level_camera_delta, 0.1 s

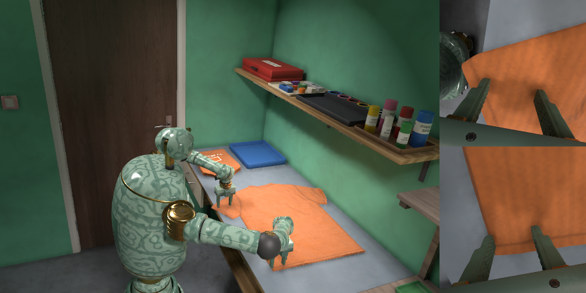R 315 1089 1145, 0 100 0, 94 0 35, 50. L 79 1086 1585, 0 100 0, 94 0 35, 61. Base. Camera 1107, 2 42 91, 100 -5 0

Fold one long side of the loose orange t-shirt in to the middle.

R499502500500500500500 L499503500500500500500 B500500500
